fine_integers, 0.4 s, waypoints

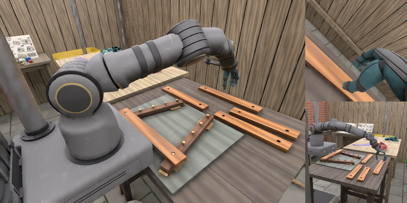R 700 12 74, 0 0 -100, 100 0 0, 44, tips 13 10 105, 18 67 105, 3 68 106. Base. Camera 4 -361 419, 49 72 -50, 80 -59 -6
70025,1217,7441,22262,22153,-62,4431,1256,1048,10452,1778,6703,10535,330,6773,10566,0,0,0

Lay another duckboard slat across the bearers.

69965,1221,1435,22259,22151,-57,4927,1256,848,10452,1778,7003,10535,330,7023,10566,5,-1,0
